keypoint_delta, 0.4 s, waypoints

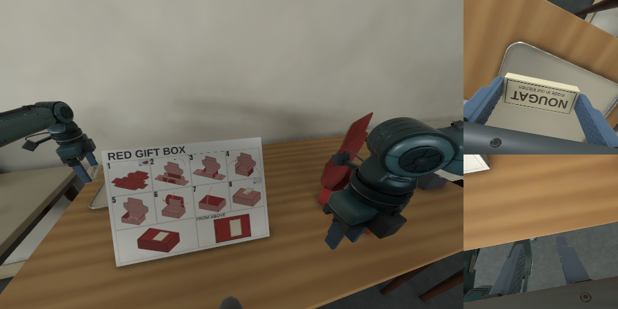R 220 305 176, 0 100 0, 96 0 27, 39. L -500 343 438, 1 100 0, -43 0 90, 88. Base. Camera 1245, 0 53 85, 100 0 0

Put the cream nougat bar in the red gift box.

R501500500499500499499500499 L501500500500500496497500505 B496478521
